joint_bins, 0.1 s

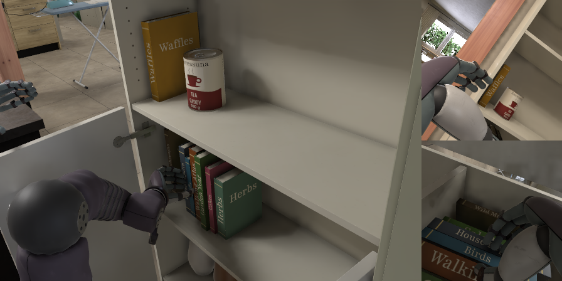R joints 96 -15 99 130 15 -26 -94, 612 -297 115, 71 -61 -36, 65 76 0, 30, tips 15 20 140, 21 64 141, 4 64 141, -12 65 135, -28 68 120. L joints 4 -2 6 95 86 62 -32, 501 56 421, -13 -99 -4, -90 14 -42, 114, tips 15 24 137, 21 -109 141, 4 -109 141, -13 -110 136, -28 -111 118. Torso joints 269. Camera -274 -501 753, 87 12 -48, 10 -99 -7

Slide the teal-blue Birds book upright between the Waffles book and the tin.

134 128 132 126 126 128 129 66 128 128 128 128 128 128 128 128 128 128 128 128 128 128 128 128 128 128 128 128 128 128 255 128 128 128 128 128 128 128 128 128 128 128 128 128 128 128 128
